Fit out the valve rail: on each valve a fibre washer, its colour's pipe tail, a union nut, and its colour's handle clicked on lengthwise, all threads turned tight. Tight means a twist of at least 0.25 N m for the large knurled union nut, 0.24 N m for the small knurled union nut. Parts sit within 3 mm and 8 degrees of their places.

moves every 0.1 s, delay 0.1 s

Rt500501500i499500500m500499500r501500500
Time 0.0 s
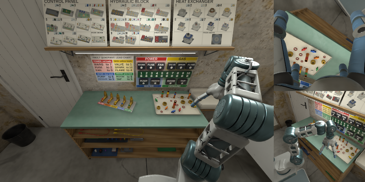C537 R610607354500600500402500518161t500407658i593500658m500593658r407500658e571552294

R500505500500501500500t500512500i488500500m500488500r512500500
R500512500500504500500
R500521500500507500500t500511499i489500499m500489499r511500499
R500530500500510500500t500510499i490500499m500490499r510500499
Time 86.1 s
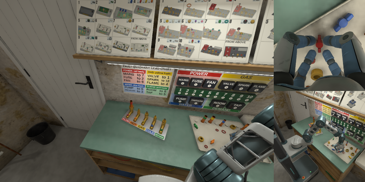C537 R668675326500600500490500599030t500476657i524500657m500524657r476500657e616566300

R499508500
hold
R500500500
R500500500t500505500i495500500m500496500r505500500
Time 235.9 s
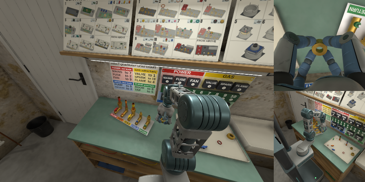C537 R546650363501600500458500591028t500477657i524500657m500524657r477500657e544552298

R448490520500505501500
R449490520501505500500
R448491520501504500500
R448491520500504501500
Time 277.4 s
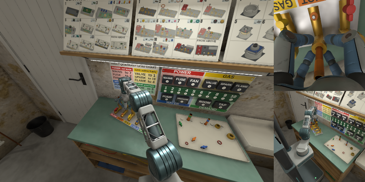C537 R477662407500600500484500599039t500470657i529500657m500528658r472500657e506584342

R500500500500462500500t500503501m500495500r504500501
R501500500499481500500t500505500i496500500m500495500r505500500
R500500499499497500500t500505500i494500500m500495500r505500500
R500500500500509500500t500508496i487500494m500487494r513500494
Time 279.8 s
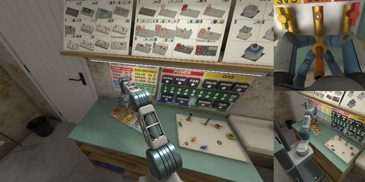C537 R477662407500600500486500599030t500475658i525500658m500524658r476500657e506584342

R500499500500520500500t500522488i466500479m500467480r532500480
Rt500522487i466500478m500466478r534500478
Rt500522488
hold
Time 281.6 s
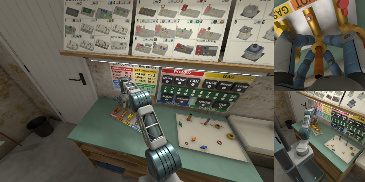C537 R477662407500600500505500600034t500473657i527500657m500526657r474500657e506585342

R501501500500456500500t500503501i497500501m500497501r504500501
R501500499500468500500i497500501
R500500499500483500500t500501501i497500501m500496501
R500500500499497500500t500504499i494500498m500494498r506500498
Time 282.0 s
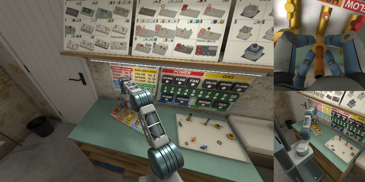C537 R477662407500600500449500586032t500474658i526500657m500525658r475500658e507584342

R500500500499508500500t500513494i479500490m500480490r520500490
R500501500500525500500t500522488i468500480m500468480r532500480
R500500500501539500500t500516492i474500486m500475486r525500486
R500499500500546500500
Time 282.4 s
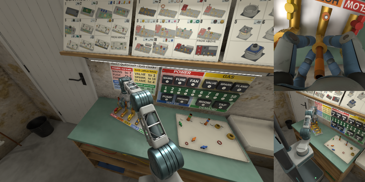C537 R477662407500600500459500591027t500476657i524500657m500522657r478500657e507585343

R500499500500544500500t500518490i471500483m500471482r529500482
R500499500500529500500t500521488i468500480m500468479r533500479
Rt500523487i466500478m500466477r535500477
R500499500500504500500m500466478r534500477
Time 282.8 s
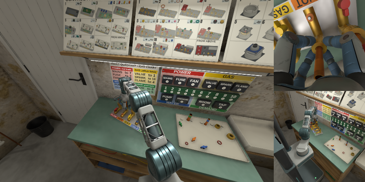C537 R477662407500600500513500599027t500476656i524500656m500522657r478500657e506585342

Rm500467479r533500478
Rt500518491i473500485m500475485r526500485
Rt500506498i490500496m500491496r509500496
Rt500499500i501500500m500501500r499500500
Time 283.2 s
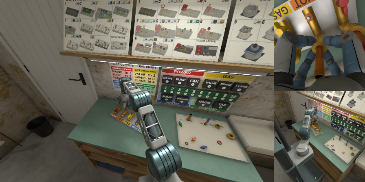C537 R477662407500600500515500599027t500475656i525500657m500521656r479500656e506585342

Rt500497500i503500500m500504500r496500500
Rt500497500i503500500m500504500r496500500
hold
hold
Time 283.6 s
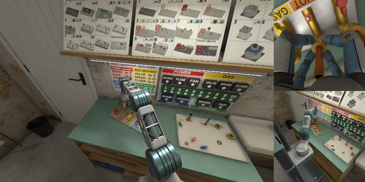C537 R477662407500600500516500599035t500472657i528500657m500525656r474500657e506585342

Rt500501500m500501500
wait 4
R500501500
hold
hold
hold
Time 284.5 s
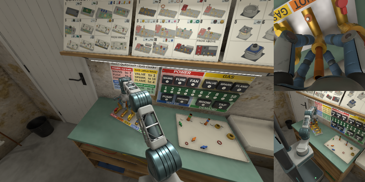C537 R477662407500600500516500599035t500472657i529500657m500526656r474500657e506585342

R501493499
R500483500
R500469500t500499500m500503500r496500500
R501459499t500498500i501500500
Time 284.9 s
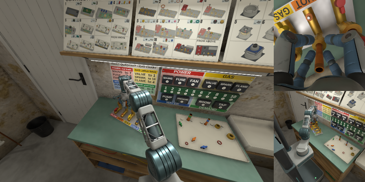C537 R477657407500600500516500599035t500472657i529500657m500526656r474500657e506584342

R503453494t500497501m500504501
R505454486i502500500r498500501e502482486
R511468472e504467470
R518485459t500505500i496500500m500496500r504500500e510457457
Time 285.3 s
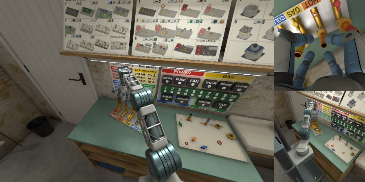C537 R479639403500600500516500599042t500469658i530500657m500530657r470500657e507579338

R526497455r505500500e515459454
R533503459t500505500r505500500
R540506466t500502499i497500499m500497499r503500499
R545506471t500508496i488500495m500488495r512500495
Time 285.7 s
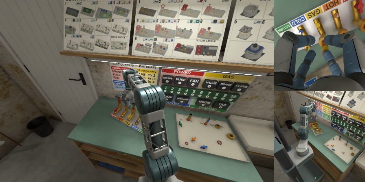C537 R489637388500600501516499599033t500474658i527500657m500526657r474500657e513562320

R549506477499501500500t500503499i497500499m500497499r504500499
R550506480t500506498i491500497m500491497r510500496
R551506481t500508496i488500494m500488494r513500493
R551506481t500496502i504500503m500505503r494500503
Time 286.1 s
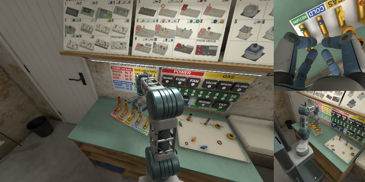C537 R511640376499600501517499599019t500481655i519500654m500518654r483500654e523555309

R550506481
R550506481
R550505482i505500502
R550505482
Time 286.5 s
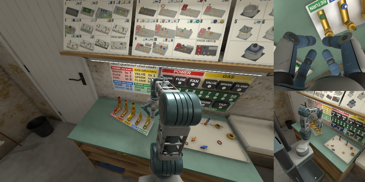C537 R533643368499600500517500599029t500476657i523500657m500524657r477500657e531553301

R550506481
R550506481500501499500e511499491
R550506481e510500494
R549506481
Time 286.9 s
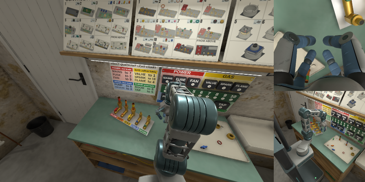C537 R554645361500600501517499598030t500476657i524500658m500524658r476500658e537552296

R550506481
R551505481
R550506482
R550506482499501500500
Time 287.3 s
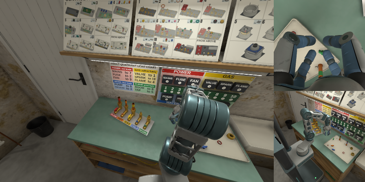C537 R575648353500600501517499598030t500476657i524500658m500524658r476500658e544552295

R549508481
R549511482
R544520483
R539529485
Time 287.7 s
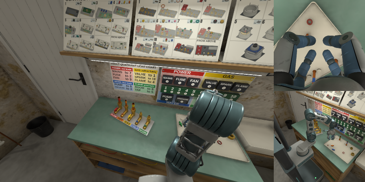C537 R596652346499600500518500598030t500476657i524500658m500524658r476500658e554552297

R528537489
R517540494
R507533497
R503522499
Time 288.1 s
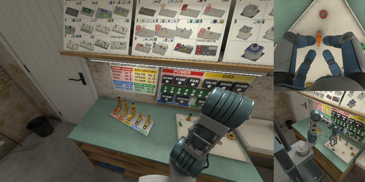C537 R606668341499600499518501598030t500476657i524500658m500525658r476500658e567554304

R500511500
hold
hold
hold
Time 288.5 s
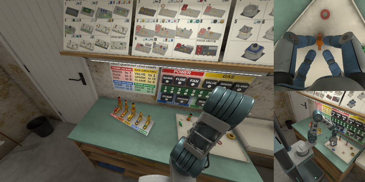C537 R607672341500600500518500598030t500476657i524500658m500525658r476500658e571555307

R500505500
R499511500
R499514500
R500513500
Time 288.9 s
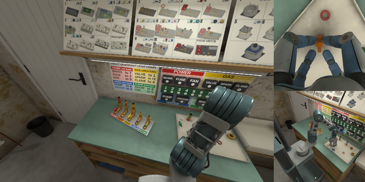C537 R607675341500600500518500598030t500476657i524500658m500525658r476500658e572555308

R500508500
hold
hold
Rt500505500i495500500m500495500r506500500
hold
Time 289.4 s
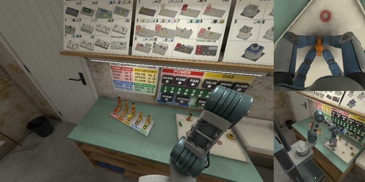C537 R607678341500600500518500598030t500476657i524500658m500525658r476500658e574556310

Rt500505500i495500500m500495500r506500500
Rt500505500i495500500m500495500r506500500
Rt500505500i495500500m500495500r506500500
Rt500505500i495500500m500495500r506500500
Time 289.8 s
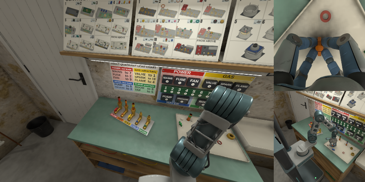C537 R607678341500600500518500598019t500481658i519500658m500519658r482500658e574556310

Rt500503498i495500497m500495497r506500497
Rt500508495i486500493m500487493r514500492
Rt500513492i479500487m500479487r522500486
Rt500514492i477500487m500478487r523500486
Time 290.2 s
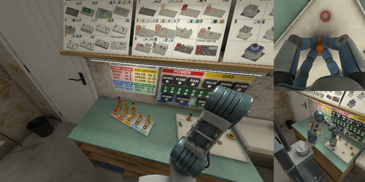C537 R607677341500600500518500598015t500484657i517500658m500517658r484500658e574556310

Ri478500487
hold
hold
R500492500
R497484501
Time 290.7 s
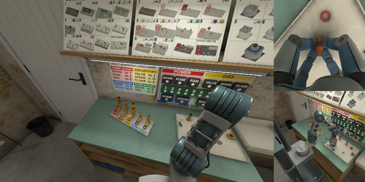C537 R607678341500600500518500598013t500485656i516500657m500516657r485500658e574556310

R484479507500499500500
R469480513500497500500
R457483517500496500500
R452486518500496500500
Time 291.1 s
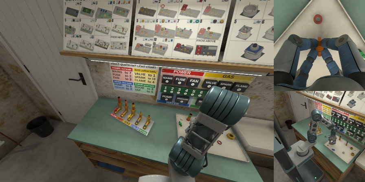C537 R600670344500600500516500599013t500485656i516500657m500516657r485500658e565554306

R450487519500495500500
R449487520500495500500
R449487520500495500500
R450487520500495501500
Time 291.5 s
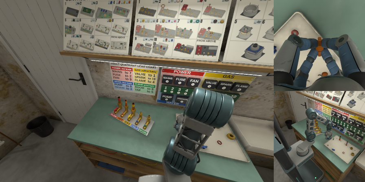C537 R582665351500600500510500599013t500485656i516500657m500516657r485500658e552553303

R450487520500495501500
R450487520500496501500
R450487520500496500500
R450487520500495500500
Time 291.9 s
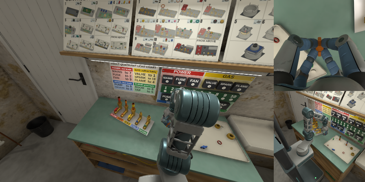C537 R558658360500600500503500600013t500485656i516500657m500516657r485500658e542553302

R450487520500495501500e479502506
R450487520500495501500
R450487520500495500500
R450487520500495500500
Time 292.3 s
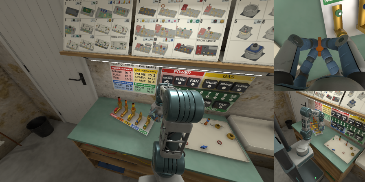C537 R536653368500600500496500600013t500485656i516500657m500516657r485500658e534553305

R450487519501495501500
R450487519501495501500
R450487520500495500500
R450487520500496500500
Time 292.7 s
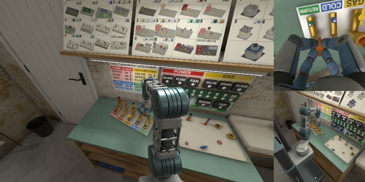C537 R515647376500600500489500599013t500485656i516500657m500516657r485500658e526555310

R449488520500496501500
R449488520501495501500t500512494r523500486
R450493520501495500500
R450501519500495500500
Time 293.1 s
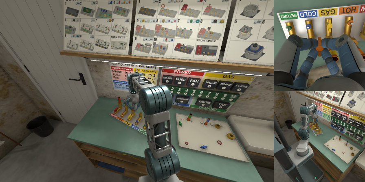C537 R493642385500600500483500598013t500485656i516500657m500516657r485500658e516560319

R454515518500496501500
R461529516501496501500
R473539511
R484543507501498501500
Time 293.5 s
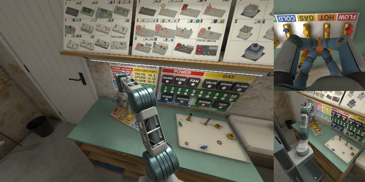C537 R474647392501600499476501597013t500485656i516500657m500516657r485500658e505570328

R494536504
R499525502
R501512500
hold
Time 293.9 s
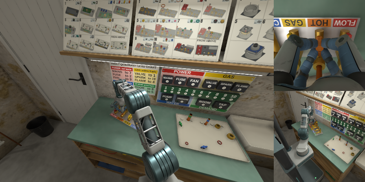C537 R469662393500600500475500597013t500485656i516500657m500516657r485500658e502576333

hold
hold
R500505500
R500509500
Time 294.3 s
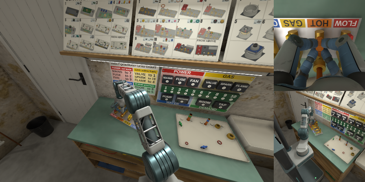C537 R469663394500600500475500597013t500485656i516500657m500516657r485500658e502576333

R501511500
R501509500
R500506500
hold
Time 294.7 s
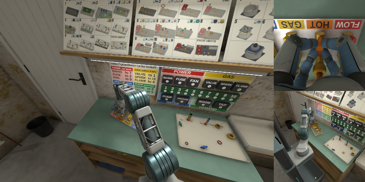C537 R469667394500600500475500597013t500485656i516500657m500516657r485500658e501577334

hold
hold
R501503500
R501506500
R501508500
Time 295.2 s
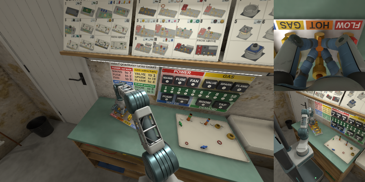C537 R469668394500600500475500597013t500485656i516500657m500516657r485500657e501577334

R501510500
R500507500
R501503500t500513493r522500487
R501500500
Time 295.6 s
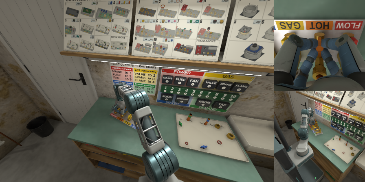C537 R469668394500600500475500597012t500485656i516500657m500516657r485500657e501577334

R501497500
hold
R501497501
hold
hold
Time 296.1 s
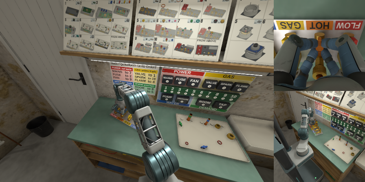C537 R469668393500600500475500597013t500485656i516500657m500516657r485500657e501577334

R501498500
R501500500t500510495i484500491m500484491r517500490
Rt500503498i494500497m500494497r506500497
Rt500499500i501500500m500501500r499500500
Rt500497500i503500500m500503500r497500500
Rt500495500i505500500m500505500r495500500
Rt500492500i507500500m500507500r491500500
R500500500t500494501i507500500m500508500r493500500
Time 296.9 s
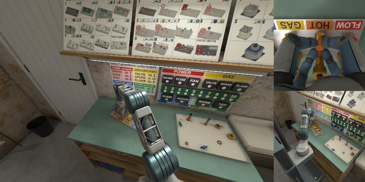C537 R469668393500600500475500597021t500480657i520500657m500520657r481500658e501577334

Ri504500500m500504500r496500500
Ri501500500m500501500
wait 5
R499500500
hold
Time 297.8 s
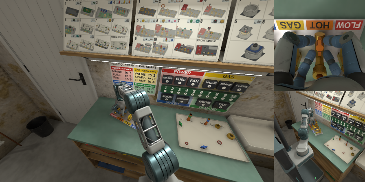C537 R469668393500600500475500597031t500475658i525500657m500525657r475500658e501577334

hold
hold
R501492500
R501482500
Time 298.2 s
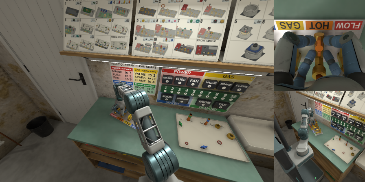C537 R469668393500600500475500597031t500475658i525500657m500525657r475500658e501577334

R503468499
R506458498
R515453495
R525454492t500505500i495500500m500496501r506500500
